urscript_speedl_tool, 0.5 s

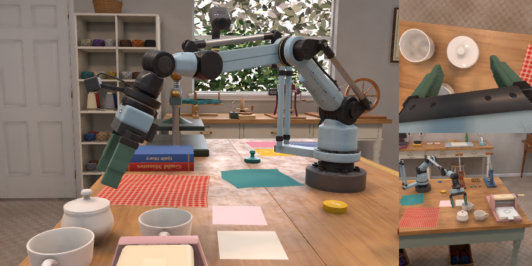R -162 155 614, -41 90 -15, -34 0 94, 94. Camera 276, 0 14 99, 100 0 0

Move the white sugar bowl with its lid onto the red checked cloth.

speedl(in_tool([-0.008, -0.007, 0.060, 0.00, 0.00, 0.00]), a=5)
rq_move(0)
